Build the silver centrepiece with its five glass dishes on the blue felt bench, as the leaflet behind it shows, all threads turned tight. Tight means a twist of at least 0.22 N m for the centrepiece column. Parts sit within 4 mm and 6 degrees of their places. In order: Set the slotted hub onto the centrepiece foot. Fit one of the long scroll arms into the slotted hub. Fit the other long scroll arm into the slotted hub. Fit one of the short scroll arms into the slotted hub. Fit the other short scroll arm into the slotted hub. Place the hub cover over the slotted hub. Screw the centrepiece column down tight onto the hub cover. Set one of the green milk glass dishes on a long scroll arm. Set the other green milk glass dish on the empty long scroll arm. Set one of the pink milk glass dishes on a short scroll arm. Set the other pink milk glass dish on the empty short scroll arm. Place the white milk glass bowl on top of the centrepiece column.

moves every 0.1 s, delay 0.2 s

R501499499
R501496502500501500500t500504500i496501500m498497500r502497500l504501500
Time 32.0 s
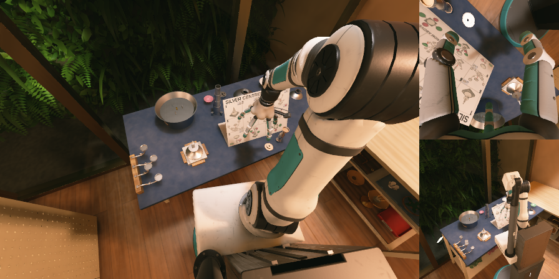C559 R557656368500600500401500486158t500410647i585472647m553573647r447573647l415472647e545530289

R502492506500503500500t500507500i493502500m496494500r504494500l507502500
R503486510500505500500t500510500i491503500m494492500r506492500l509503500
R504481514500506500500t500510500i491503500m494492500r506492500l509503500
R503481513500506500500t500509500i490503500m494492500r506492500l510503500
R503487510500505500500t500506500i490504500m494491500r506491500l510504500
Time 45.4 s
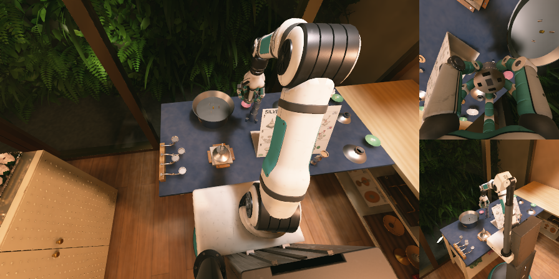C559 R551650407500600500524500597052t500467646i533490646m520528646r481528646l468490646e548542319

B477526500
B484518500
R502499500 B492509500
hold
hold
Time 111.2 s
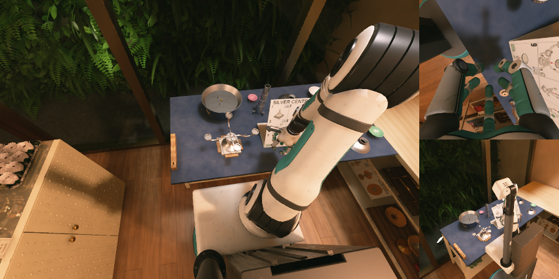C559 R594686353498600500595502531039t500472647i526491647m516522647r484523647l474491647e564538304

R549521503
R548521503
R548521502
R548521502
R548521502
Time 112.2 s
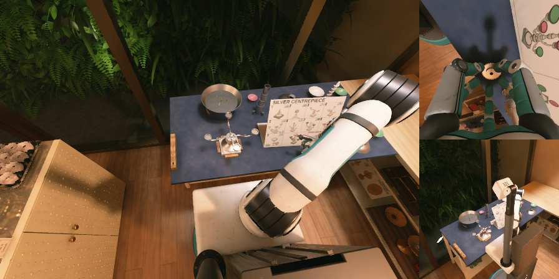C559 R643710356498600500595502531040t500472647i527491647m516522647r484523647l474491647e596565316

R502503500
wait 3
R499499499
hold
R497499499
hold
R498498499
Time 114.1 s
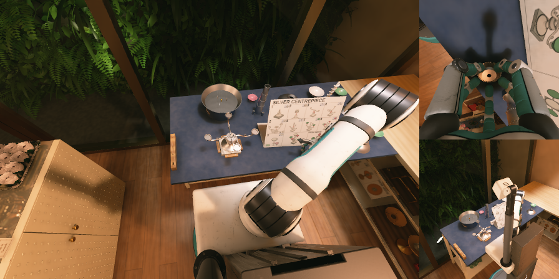C559 R646718356500600500595500531040t500472647i527491647m516522647r484523647l474491647e601573318

Rm500501500
Rt500502500i498501500m499498500r501498500l502501500
Rt500505500i495502500m496495500r503496500l505502500
Rt500508500i491503500m495493500r505493500l508503500
Rt500510500i490503500m496495500r506491500l510503500
Rt500505500i494502500m496495500r503495500l506502500
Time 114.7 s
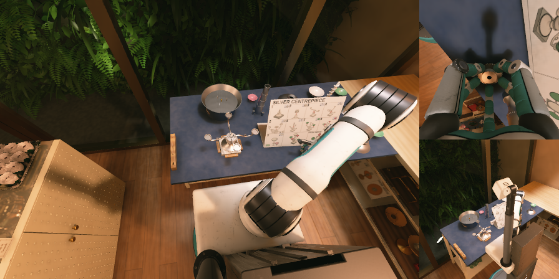C559 R646719356500600500595500531036t500474647i525492647m515521647r485521647l475492647e601574318

Rt500501499i497501499m499498499r501499499l502500499
Rt500505497i493502496m496494496r504495496l506502496
Rt500508495i488503493m493490493r507491494l511503494
Rt500511495i485504492m492488493r508489493l513504493
R499497499t500510495
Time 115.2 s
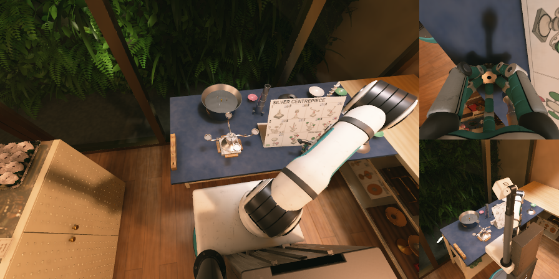C559 R646719357500600500595500531026t500478647i521494648m512517647r488517647l480494647e601573318

R499493500i486504493
R499487500
R499483499
R499477499
R500474499
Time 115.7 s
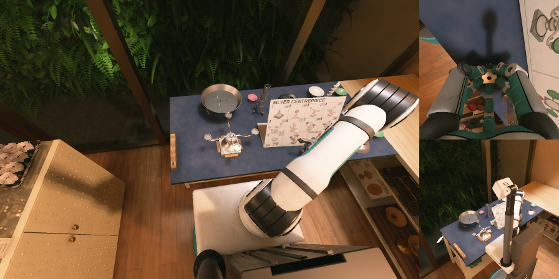C559 R646717357500600500595500531024t500479647i520494647m512516647r488516646l481494647e600572318

R500481499
R499493499
hold
hold
R491495500500499500500
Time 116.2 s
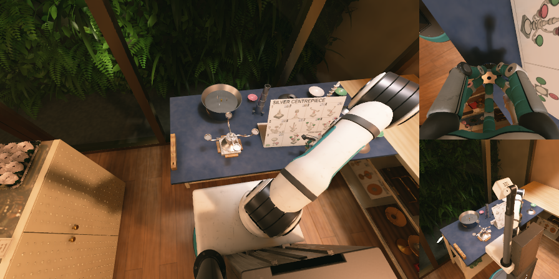C559 R646708356500600500595500531024t500479647i520494647m512516647r488516646l481494647e597566315

R480490502500497500500
R466484505500496500500
R455480506500494500500
R450478507500493500500
R450477507500494501500i486502493
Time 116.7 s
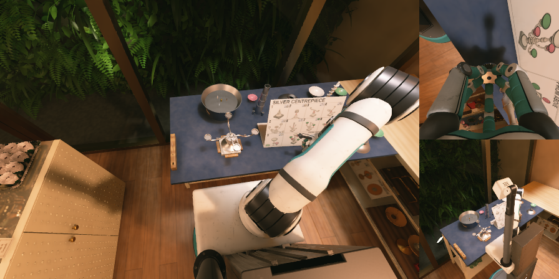C559 R638705358500600500594500534024t500479647i520494647m512516647r488516646l481494647e593562316

R450477508500494501500
R450478508500493501500
R450478507500493501500
R450478507500494501500
R450477507500494500500
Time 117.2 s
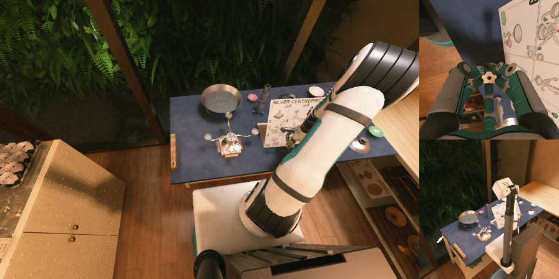C559 R612694362500600500589500546024t500479647i520494647m512516647r488516646l481494647e576549314

R450478507500493500500
R450478507500493501500
R450479507500494501500
R450481508500494501500
R449483508500493501500
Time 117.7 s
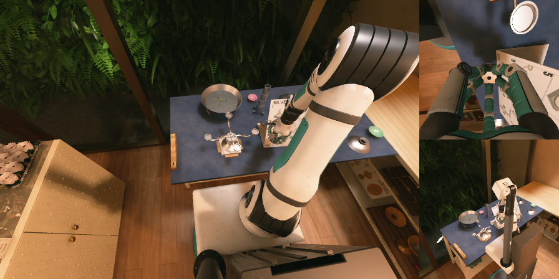C559 R586682366501600500583500556024t500479647i520494647m512516647r488516646l481494647e560539309

R448486508500493501500
R447489508500493501500
R447491508500493501500
R448491508500493501500
R451494508500493501500
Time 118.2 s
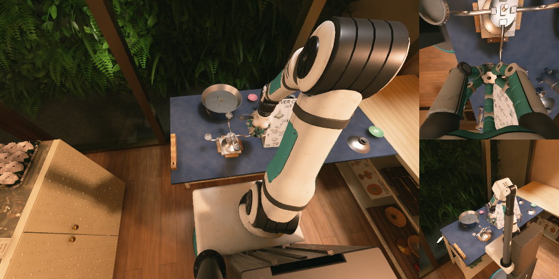C559 R558675371500600500575500566024t500479647i520494647m512516647r488516646l481494647e548535304

R456498507500494501500
R468501505500496501500
R481502503500497501500
R492501501
R498500500
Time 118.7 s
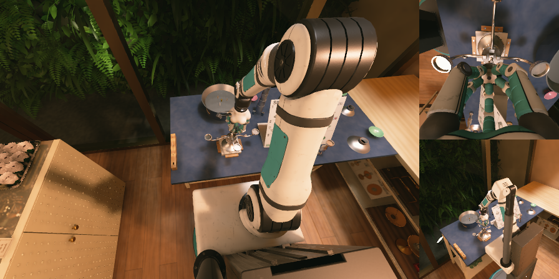C559 R534673374501600499568500574024t500479647i520494647m512516647r488516646l481494647e539536305

hold
hold
Rr508491494
R502499500
R503499500
hold
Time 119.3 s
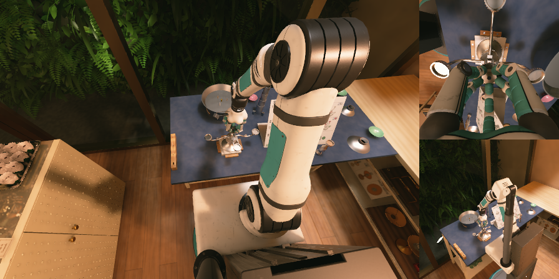C559 R531673375500600499566501575024t500479647i520494647m512516647r489516646l481494647e538536306

R502499499
hold
hold
R501508499501500500500
R500516499
R500517499501500501500
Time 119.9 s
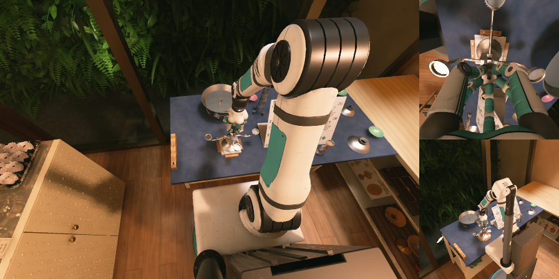C559 R532674375500600500566500575024t500479647i520494647m512516647r489516646l481494647e539536306

R501513499
R502509499
R501507499
R501508499
R501510499
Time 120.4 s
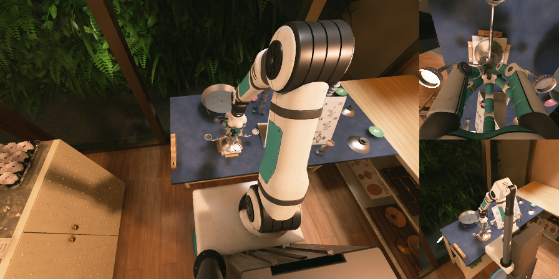C559 R532682375499600501567500575024t500479647i520494647m512516647r489516646l481494647e538539312

R501511499
R501509499
R501506499
R501504499
R501502499
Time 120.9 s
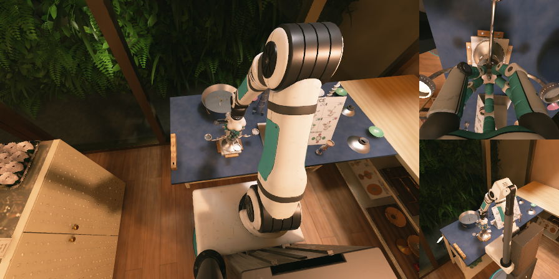C559 R532687375499600501566500575024t500479647i520493647m512516647r489516646l481494647e538541315

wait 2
Rt500505498i493502497m496494497r503495497l506502497
Rt500499500i499500500m500499500r500499500l501500500
Ri501500500m500501500r500501500l499500500
Rm501501500r500501500
Rt500500499i501500500r500501500l499500500
Rt500499500m501501500r499501500l499500500
Rt500495500i505498500m503505500r497504500l495498500
Rt500493500i507497500m505507500r495506500l492497500
Rt500495500i508497499m505507499l491497500
